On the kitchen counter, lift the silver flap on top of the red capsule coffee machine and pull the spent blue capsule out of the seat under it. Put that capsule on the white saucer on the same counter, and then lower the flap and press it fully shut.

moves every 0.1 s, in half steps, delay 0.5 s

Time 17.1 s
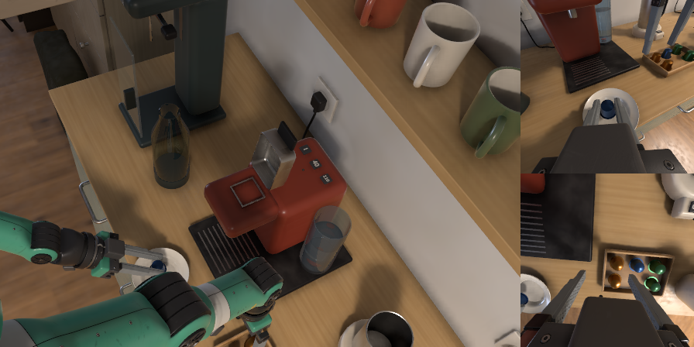C557 R527774329500600500549500413080e495669300 L483776362580559512514500401025e397691350

L501520498
hold
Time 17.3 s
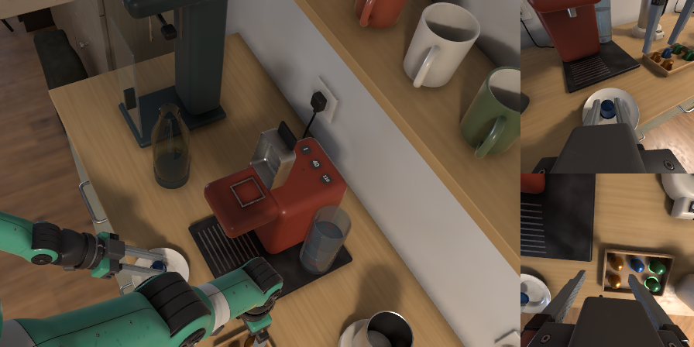C557 R527774329500600500549500413080e495669300 L484778362580559512514500401025e399692350

hold
L500502500
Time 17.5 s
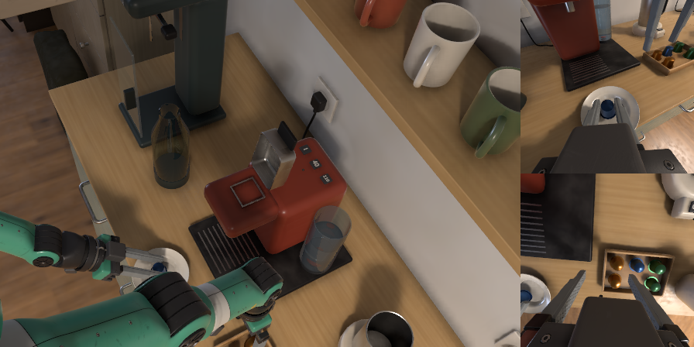C557 R527774329500600500549500413080e495669300 L484780362580558512514500401025e403692351

hold
hold
